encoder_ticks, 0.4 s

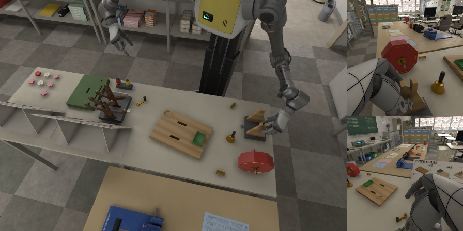R joints 74 101 -93 122 142 -28 -15, 474 -341 328, -24 52 -82, 90 43 0, 51, tips 11 5 134, 16 97 135, 7 47 80, -11 43 71. L joints -27 20 30 121 57 -64 12, 350 497 106, 22 -49 -85, -91 -41 0, 6, tips 16 -35 133, 18 -67 134, 6 -47 80, -11 -44 71. Torso joints 875. Camera 1058 410 1039, -44 -32 -84, -60 80 0
2895,3201,989,3439,3664,1731,1873,51,11,5,134,16,97,135,7,47,80,-11,43,71,1745,2277,2388,3423,2697,1317,2188,6,16,-35,133,18,-67,134,6,-47,80,-11,-44,71,875

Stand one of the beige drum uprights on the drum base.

2894,3201,989,3439,3664,1731,1873,51,11,5,134,16,97,135,7,47,80,-11,43,71,1746,2277,2388,3423,2695,1318,2189,14,15,-30,134,16,-70,135,6,-47,81,-11,-43,71,875
